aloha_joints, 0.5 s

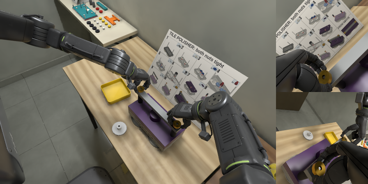R joints 59 30 -84 68 105 -61 -84, 504 -99 172, 3 -2 -100, -32 95 -3, 27, tips 12 20 104, 21 60 105, 5 60 105, -8 36 48, -19 34 44. L joints 40 36 -72 101 18 -67 65, 498 113 172, -5 1 -100, -100 7 5, 28, tips 12 -19 105, 19 -60 105, 5 -59 106, -9 -36 48, -18 -34 43. Torso joints 942. Base. Camera 213 -239 724, 38 49 -79, 80 -60 0
[0.704, 0.637, -1.262, 1.765, 0.319, -1.161, 1.132, 0.34, 0.012, -0.019, 0.105, 0.019, -0.060, 0.105, 0.005, -0.059, 0.106, -0.009, -0.036, 0.048, -0.018, -0.034, 0.043, 1.021, 0.523, -1.460, 1.186, 1.830, -1.063, -1.473, 0.34, 0.012, 0.020, 0.104, 0.021, 0.060, 0.105, 0.005, 0.060, 0.105, -0.008, 0.036, 0.048, -0.019, 0.034, 0.044, 0.942, 0.000, 0.000, 0.000]

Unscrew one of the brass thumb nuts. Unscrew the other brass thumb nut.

[0.974, 0.719, -1.496, 1.494, 1.522, -0.679, -0.588, 0.46, 0.012, -0.014, 0.105, 0.019, -0.063, 0.105, 0.005, -0.064, 0.105, -0.009, -0.034, 0.052, -0.017, -0.033, 0.049, 0.824, 0.723, -1.376, 1.671, 0.780, -0.676, 0.278, 0.44, 0.012, 0.016, 0.104, 0.020, 0.063, 0.105, 0.005, 0.064, 0.105, -0.008, 0.033, 0.052, -0.018, 0.034, 0.048, 0.941, 0.000, 0.000, 0.000]
